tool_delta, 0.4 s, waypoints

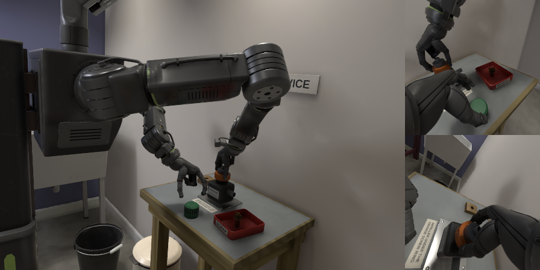R 97 320 872, -1 100 -3, -27 3 96, 46, tips 13 9 105, 20 67 105, 5 68 105, -8 36 47, -18 35 43. L 0 347 755, 21 87 -45, -91 0 -42, 62, tips 13 -2 104, 19 -76 105, 5 -77 105, -8 -34 55, -18 -33 50. Camera 421, 2 21 98, 100 -9 0

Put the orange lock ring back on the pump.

R500499502497502549485t504547482i498475493m500477492r500500500l500500500 L499499500500500500500t500500500i500500500m500500500r500500499l500500500
